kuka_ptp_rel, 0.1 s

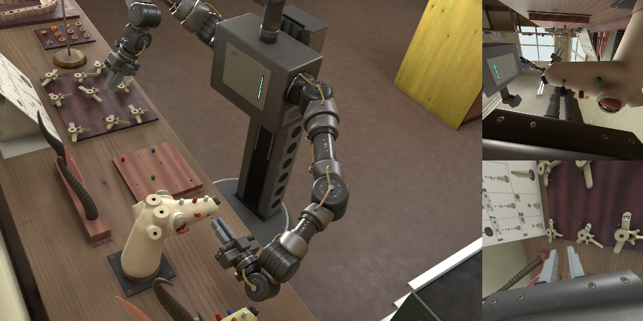R joints 134 43 -123 140 -72 -11 91, 479 -314 175, 50 -9 -86, -86 -1 -50, 20. L joints 78 52 -93 51 -39 102 26, 570 371 164, -11 -99 13, 98 -9 19, 10. Torso joints 648. Base. Camera 1166 901 1162, -56 -46 -68, -72 68 13

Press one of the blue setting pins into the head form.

R: PTP_REL {A1 -0.04, A2 0.01, A3 -0.01, A4 -0.06, A5 0.01, A6 -0.01, A7 -0.06}
L: PTP_REL {A1 0.00, A2 -0.05, A3 -0.03, A4 -0.09, A5 0.05, A6 0.04, A7 0.04}
L: GRIP(0.3)
